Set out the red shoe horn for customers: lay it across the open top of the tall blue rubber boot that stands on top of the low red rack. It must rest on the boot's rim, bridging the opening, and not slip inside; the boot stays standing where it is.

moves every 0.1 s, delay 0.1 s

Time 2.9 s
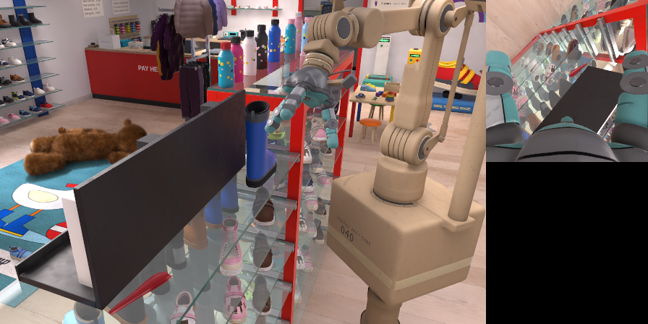C525 R523572437468581451407462498133t500420620i570540620m430540620e624525534

R465526489512486505500
R465526490512486505500
R465527491512486505500
R465527491512486505500
R465527490512485505500
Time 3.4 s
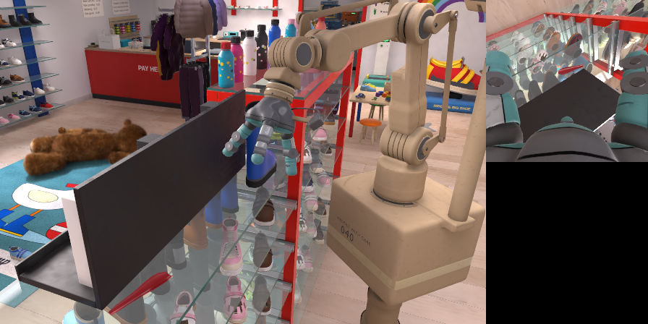C525 R504587431471588462416458465133t500420620i570540620m430540620e605529519

R464528490512485506500
R464529491511485506500
R464529492511485505500
R464529492511485505500
R464530492511485505500
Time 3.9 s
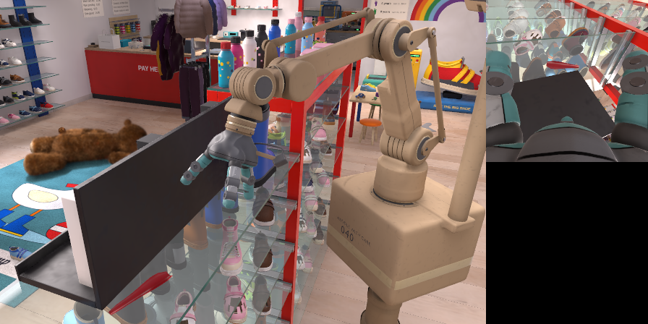C525 R485603426472592473435461435133t500420620i570540620m430540620e587539506

R464531491511485505500
R463533492511485505500
R463535493511485505500
R467534494509487505500
R472531495508489504500
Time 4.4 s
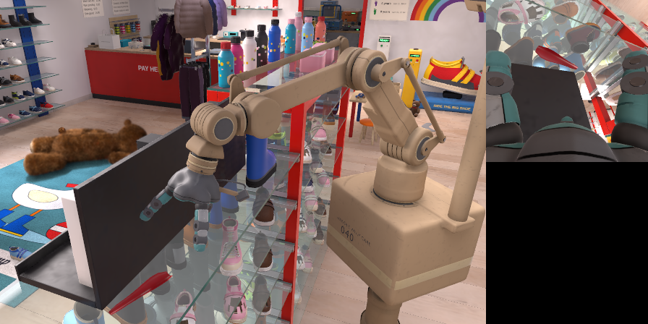C525 R466621422470594483459471414133t500420620i570540620m430540620e570556495

R480525497507491503500
R487519497505494502500
R494511498502497501500
hold
hold
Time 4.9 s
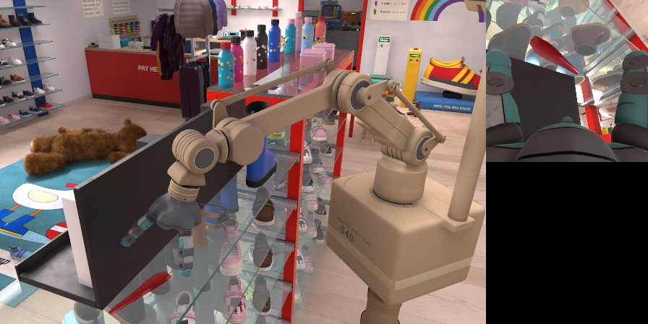C525 R459630421468594487469477408133t500420620i570540620m430540620e564565491

hold
hold
hold
R502507502502500496500
R504516504504500491500
R505525506505500487500
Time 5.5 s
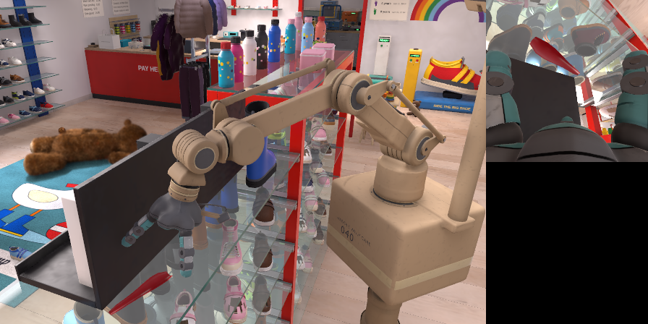C525 R460632421472595489468480408133t500420620i570540620m430540620e562568490

R507530506506499484500
R508533506507499484500
R507533505506500486500
R505530504504500490500
R503525503502500494500
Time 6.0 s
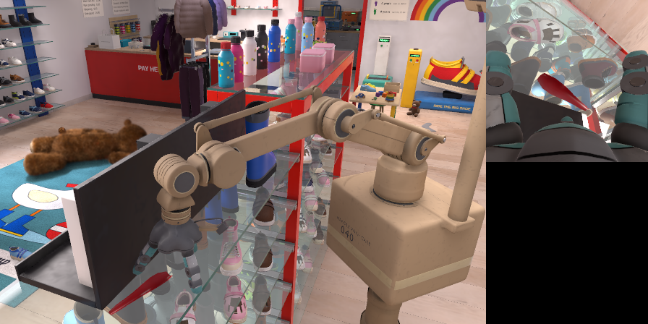C525 R463648424497600499465498406133t500420620i570540620m430540620e554587486

R501517501
R501510501
R503505504
R507501508
R511500513
